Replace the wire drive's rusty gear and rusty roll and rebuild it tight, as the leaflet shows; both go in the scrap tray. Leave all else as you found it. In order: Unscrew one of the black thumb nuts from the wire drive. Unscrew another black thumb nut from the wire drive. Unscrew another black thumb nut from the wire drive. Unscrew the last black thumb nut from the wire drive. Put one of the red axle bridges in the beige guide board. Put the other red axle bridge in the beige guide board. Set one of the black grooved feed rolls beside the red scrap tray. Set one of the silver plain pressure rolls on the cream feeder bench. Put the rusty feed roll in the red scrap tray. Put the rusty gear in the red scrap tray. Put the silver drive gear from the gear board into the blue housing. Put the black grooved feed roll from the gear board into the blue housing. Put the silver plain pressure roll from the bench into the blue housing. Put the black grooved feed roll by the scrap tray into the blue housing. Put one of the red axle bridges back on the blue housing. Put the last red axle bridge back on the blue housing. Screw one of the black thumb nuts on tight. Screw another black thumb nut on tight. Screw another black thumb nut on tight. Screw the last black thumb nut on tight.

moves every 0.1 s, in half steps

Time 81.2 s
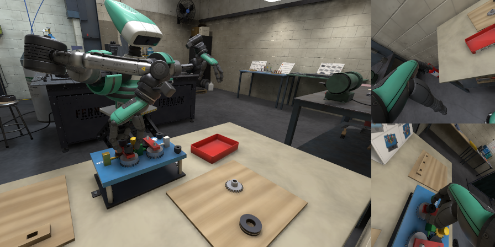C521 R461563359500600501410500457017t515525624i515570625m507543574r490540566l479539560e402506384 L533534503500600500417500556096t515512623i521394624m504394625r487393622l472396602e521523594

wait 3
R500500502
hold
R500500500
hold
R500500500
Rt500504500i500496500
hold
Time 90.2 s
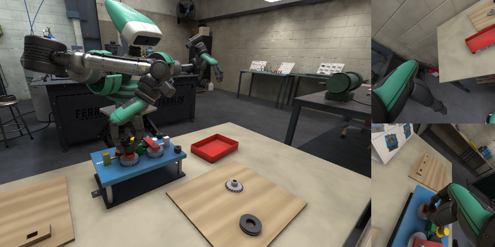C521 R461563359500600501410500456008t515530624i517563625m506543571r490540563l479539557e402506384 L533534503500600500417500556096t515512623i521394624m504394625r487393622l472396602e521523594

Rt502519494m500500497r500500497l501500497
Rm500500497r500500497l500500498
Rm500500497r500500497l500500498
hold
R500500502500494500500m500500497r500501498l500501498
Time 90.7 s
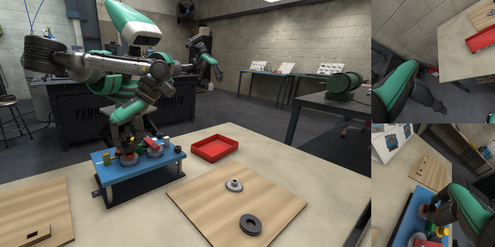C521 R461563359500600501410500456008t515530624i515562626m506544567r491540559l479540553e402506384 L533534503500600500417500556096t515512623i521394624m504394625r487393622l472396602e521523594

R500500502500458500500e474494503
R498500500502416500500m500500497r499501498l500501498
R498500500500394500500
R498500500500390500500
R500500500500388498500m500501499r500502499l500501499
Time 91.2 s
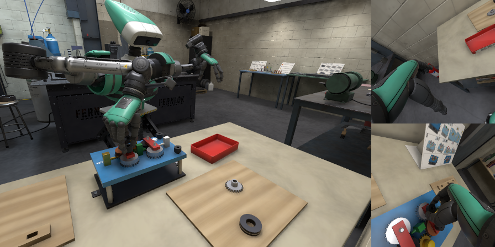C521 R461563359499600502470501405008t517530624i515562626m506544563r490541557l478541551e386511385 L533534503500600500417500556096t515512623i521394624m504394625r487393622l472396602e521523594

R500500500500386498500
R498500500500388500500
R498500500500388500500
R498500500500388498500
R498500500500388498500
